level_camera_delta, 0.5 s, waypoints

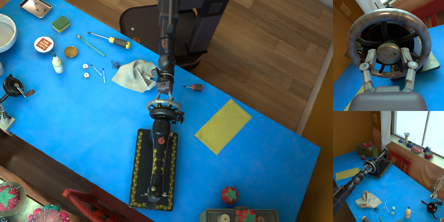R 141 1065 460, -7 -1 -100, -87 49 5, 40. Camera 1250, 13 92 38, 99 -14 0

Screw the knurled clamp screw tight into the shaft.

R500500499495500422489
